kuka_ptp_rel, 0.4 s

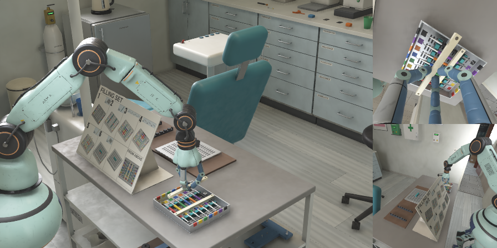R joints 38 38 91 4 45 50, 428 -346 80, 0 -2 -100, -1 -100 2, 14, tips 0 -16 146, 11 8 145, -12 8 145. Torso joints 305. Base. Camera -466 -1467 1015, 56 70 -44, 77 -63 -3

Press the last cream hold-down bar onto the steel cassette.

PTP_REL {A1 1.26, A2 1.95, A3 -0.29, A4 -0.53, A5 -0.40, A6 -1.10}
GRIP(0.0)
